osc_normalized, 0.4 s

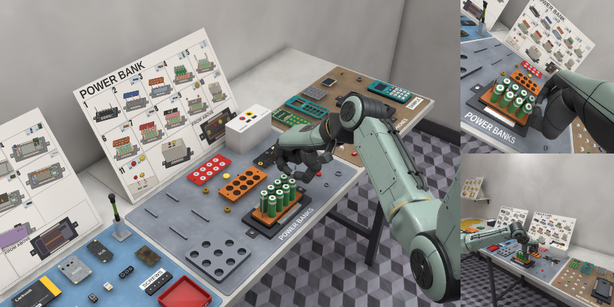R 541 -126 893, 5 3 -100, 98 17 5, 0, tips 23 42 128, 25 67 131, 8 54 76, -14 51 67. Base. Camera -53 497 1665, 62 -46 -64, -62 -79 -3

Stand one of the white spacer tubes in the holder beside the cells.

[-0.001, -0.001, -0.063, 0.000, 0.000, 0.000, 1.00, 0.000, 0.000, 0.000, 0.000, 0.000, 0.000, 0.000, 0.000, 0.000, 0.000, 0.000, 0.000, 0.000, 0.000, 0.000]
